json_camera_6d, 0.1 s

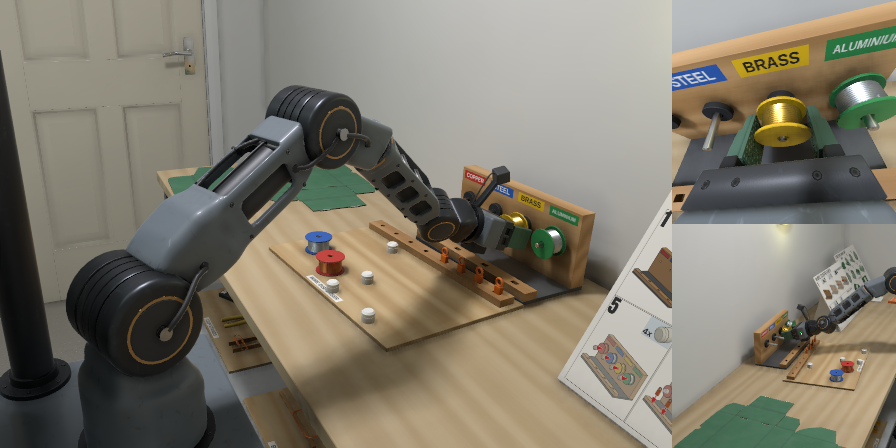R 323 16 1155, 83 16 53, 46 34 -82, 53. Base. Camera 1314, 2 -93 -37
{"arm": {"position": [0.323, 0.016, 1.155], "rotation": [0.311, -0.928, -0.205, 0.459, 0.336, -0.822], "gripper": 0.053}, "base": [0.000, 0.000, 0.000]}

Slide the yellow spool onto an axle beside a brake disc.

{"arm": {"position": [0.331, 0.014, 1.159], "rotation": [0.311, -0.928, -0.206, 0.460, 0.336, -0.822], "gripper": 0.044}, "base": [0.000, 0.000, 0.000]}
